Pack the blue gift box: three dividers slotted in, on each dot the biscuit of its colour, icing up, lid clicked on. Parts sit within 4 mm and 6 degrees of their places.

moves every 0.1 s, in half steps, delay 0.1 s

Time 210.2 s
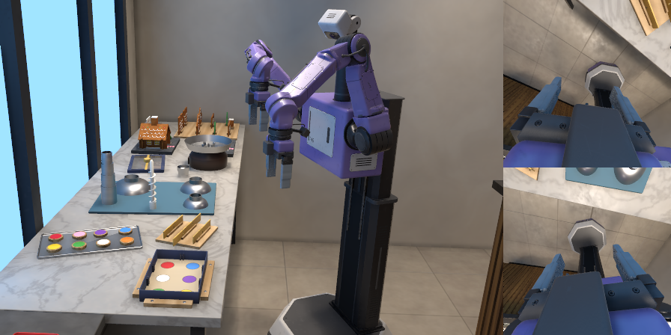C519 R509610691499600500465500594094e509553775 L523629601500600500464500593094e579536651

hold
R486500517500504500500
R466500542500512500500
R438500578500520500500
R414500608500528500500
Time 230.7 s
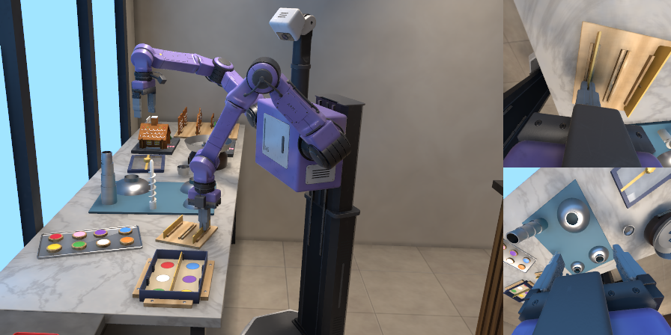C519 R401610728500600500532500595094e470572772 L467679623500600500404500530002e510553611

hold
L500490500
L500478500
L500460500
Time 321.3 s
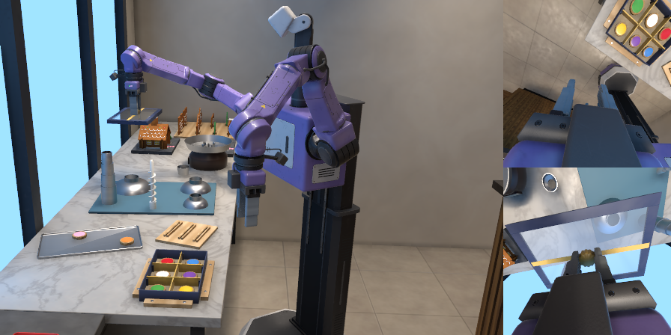C519 R388613739500600501492501400028e459586770 L501626522500600500465500594045e538542592

R513502330498510500500
R517502329498510500500
R521502330498510500500
R526502331498512500500
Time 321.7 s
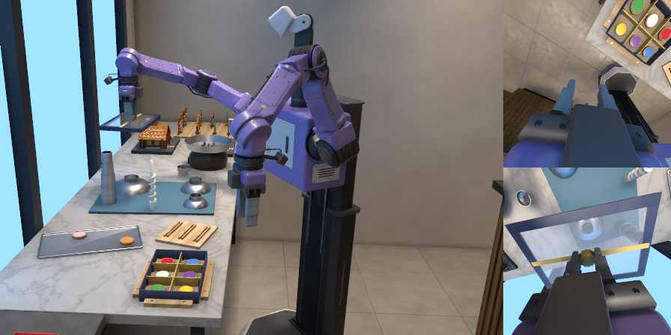C519 R390613711500600501486501401028e452581760 L501626522500600500465500594045e538542592

R530502332498512500500
R536502333498512500500e458490407
R540500332498510500500e463494402
R545500333498510500500
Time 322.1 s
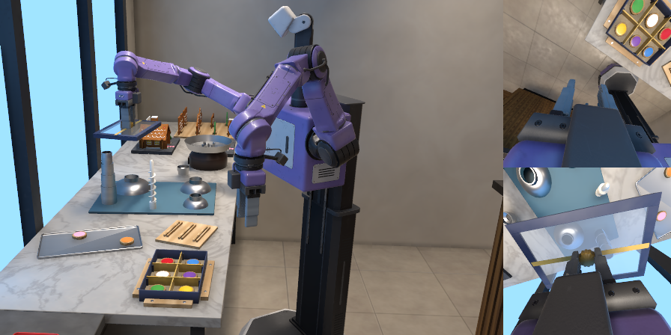C519 R394613687500600501480501402028e447579749 L501627522500600500465500594045e538542592

R545502335498510500500
R547510337498512500500
R546522339498512500500
R544548348498512500500
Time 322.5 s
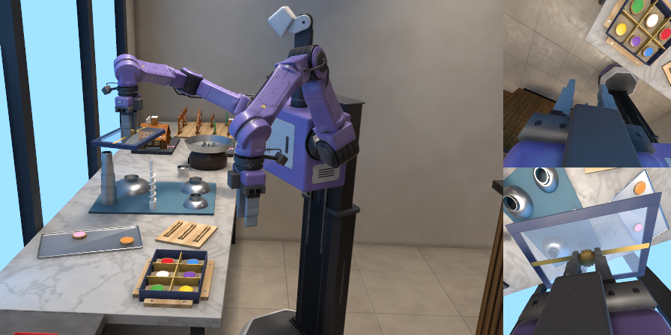C519 R403614657500600501473501404028e441578726 L501627522500600500465500594045e538542592

R540576359498510500500
R536602372498512500500
R535618382498512500500
R532626389498512500500
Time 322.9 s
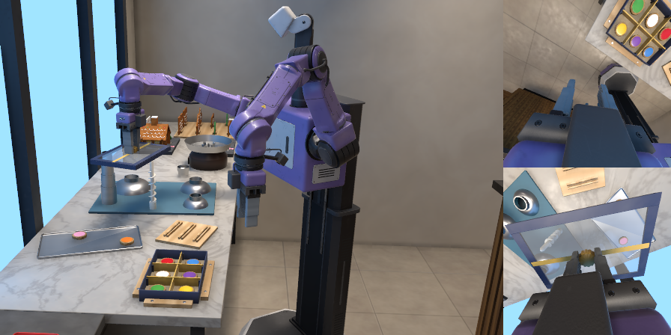C519 R409626634500600501467501405028e440585709 L501627522500600500465500594045e538542592

R532628391498510500500
R532628389498510500500
R531624393498510500500
R526608409498510500500
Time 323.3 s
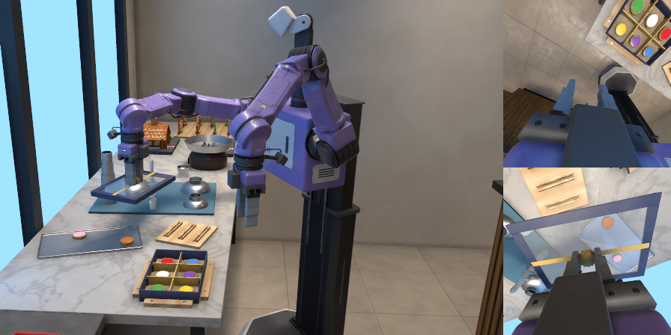C519 R415646617500600501462501408028e442596693 L501627522500600500465500594045e538542592

R520586428498508500500
R511552457
R506526478
hold
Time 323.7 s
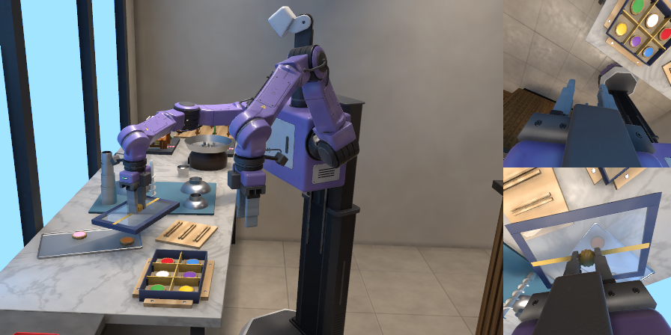C519 R418659605500600500458500409028e446602684 L501627522500600500465500594045e538542592

hold
hold
hold
B500500504
B501500515
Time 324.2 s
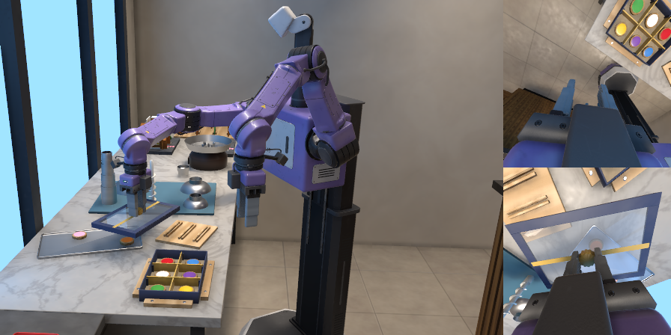C519 R418660605500600500458500409028e446602684 L501627522500600500465500594045e538542592

B503500532
R502500498 L504500497 B504500549
R503500495 L505502495 B505500563
R503500496 B506500571
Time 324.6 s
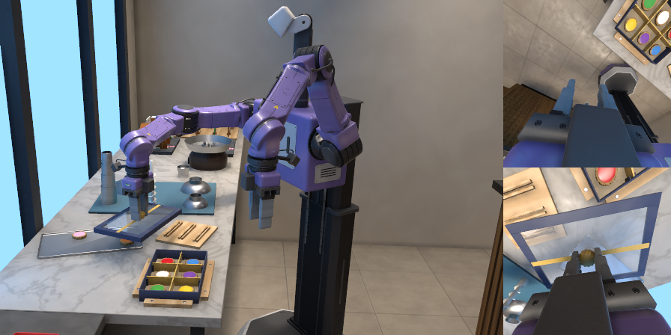C519 R424660592500600499467500406028e445602670 L515626517500600500456500590045e547542590

R504498498 B507500575
L502498502 B506500574
B505500568
B505500558
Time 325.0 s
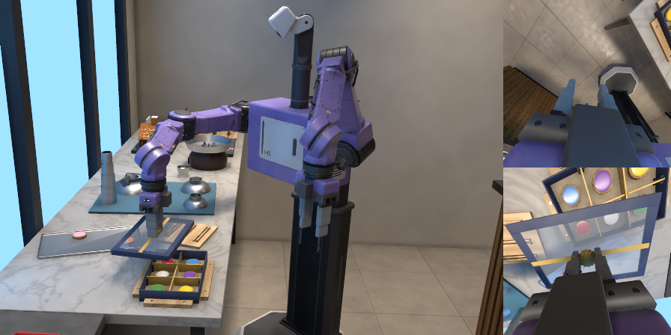C519 R440660568500600500484500401028e446602652 L543627511500600500441500581045e559542588

L500500502 B504500544
R498500502 B503500528
R495500503 L494500501
R495500505
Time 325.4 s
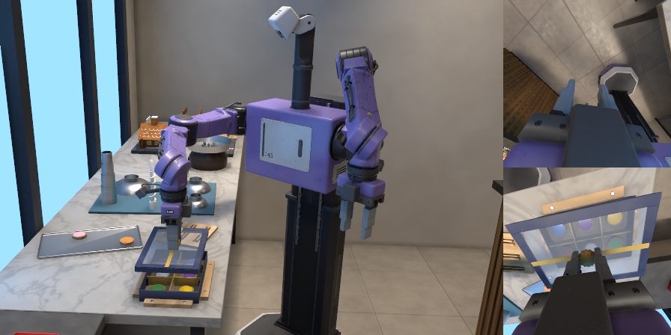C519 R455660552500600500498500400028e449602636 L564627511499600500430499572045e570542589

hold
L498498502
hold
hold
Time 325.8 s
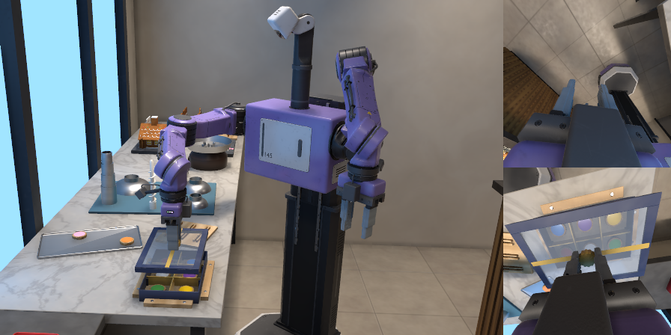C519 R454660553500600500498500400028e448602637 L563626511500600500430500572045e569542589

hold
hold
R502522500
R504544499
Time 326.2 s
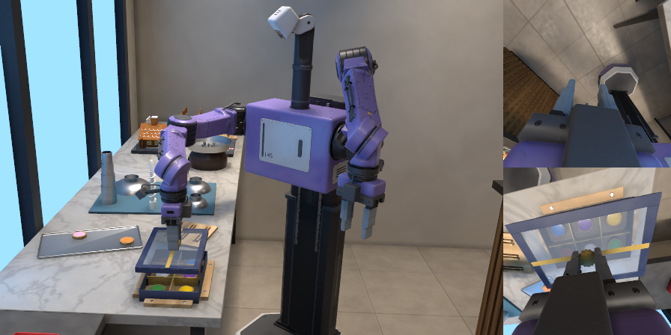C519 R454660553500600500498500400028e448602637 L563627511500600500430500572045e569542589

R507562497500498500500
R505560497
R502540498
R500520500
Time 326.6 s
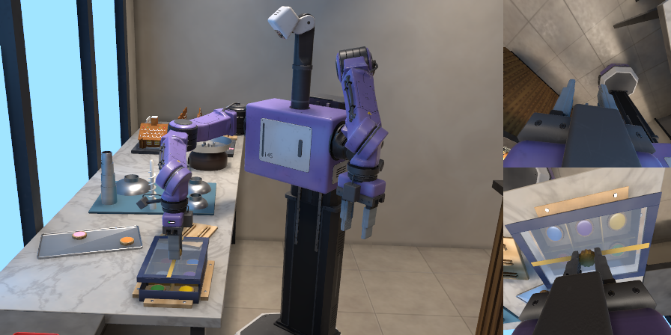C519 R455669553500600500499500400028e449607636 L563627511500600500430500572045e569542589

hold
hold
R500500500
hold
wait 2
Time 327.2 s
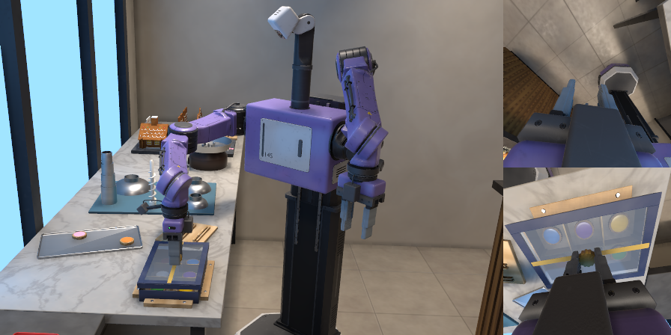C519 R455670553500600500499500400028e449608636 L563627511500600500430500572045e569542589

hold
R500500500
R498502498
R498506498
R498508500
R498510500
R498510500
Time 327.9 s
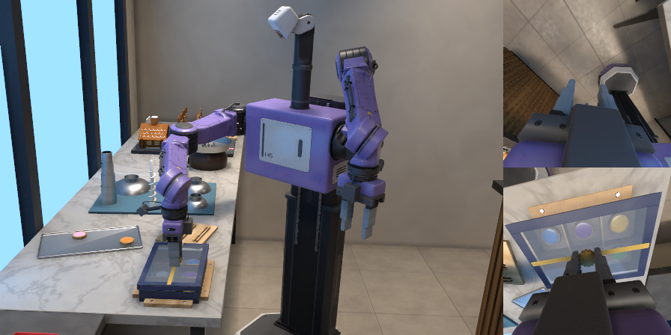C519 R454672552500600500499500400028e450609636 L563627511500600500430500572045e569542589

R500510500
R500512500
R500512500
R500512500
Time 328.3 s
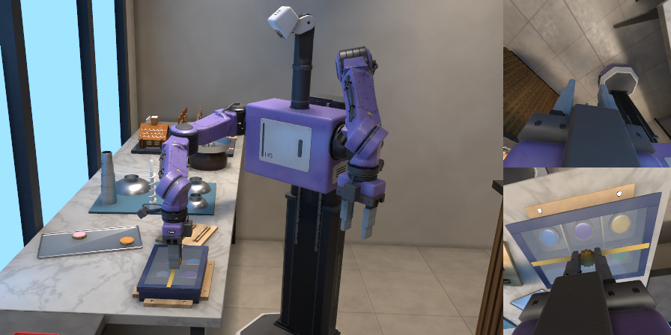C519 R454673552500600500499500400028e450609636 L563627511500600500430500572045e569542589

R500512500
R500510500
R500510500
R502508500
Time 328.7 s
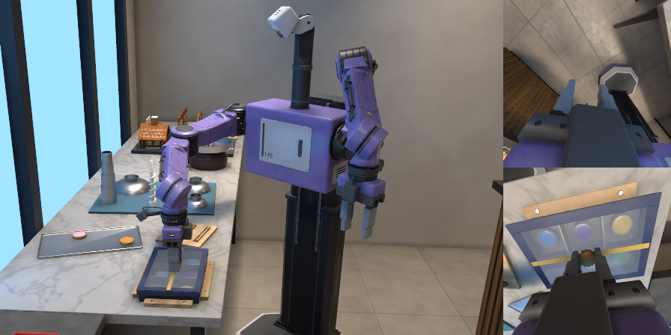C519 R454675552500600500499500400028e450610636 L563626511500600500430500572045e569542589

R500510502
R500512500
R500514500
R500516500
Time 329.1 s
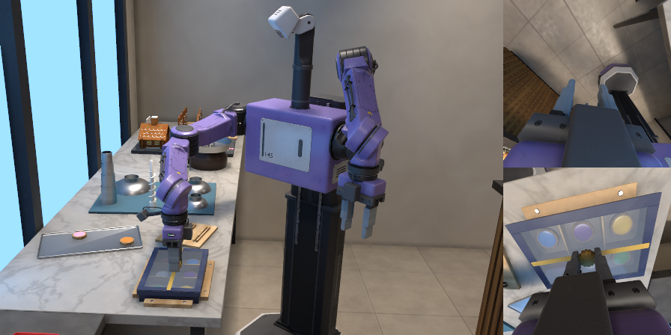C519 R454675552500600499499499400028e450610636 L563626511499600500430500572045e569542589

R500518500
R500520500
R500520500
R498502498
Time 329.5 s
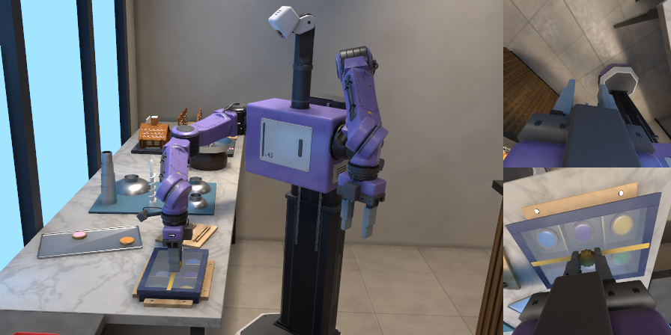C519 R454675552500600499499499400028e450611636 L563626511499600500430500572045e569542589

R500502500
hold
R500502500
hold
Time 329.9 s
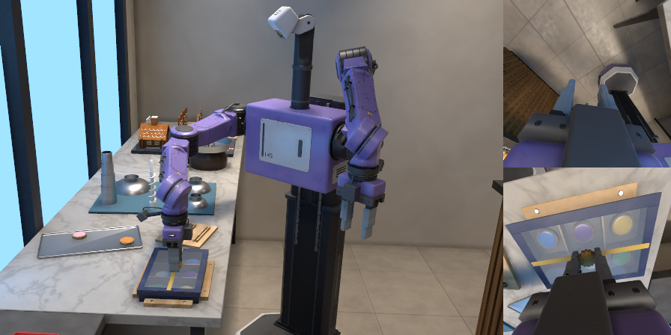C519 R454675552500600499499499400028e450611636 L563627511500600500430500572045e569542589

hold
R500504500502500500522
R500506500
hold
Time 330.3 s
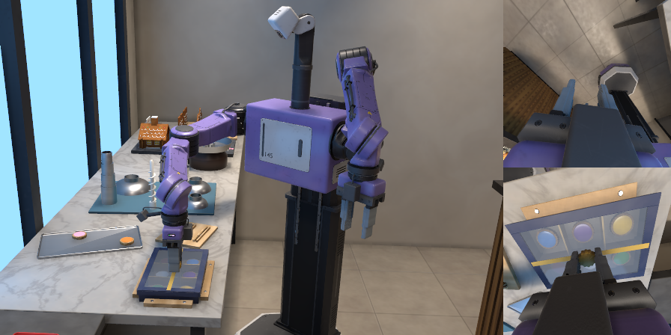C519 R454675552500600500499500400050e450610635 L563626511500600500430500572045e569542589

R502502502
R502480502
R502452502
R500414500
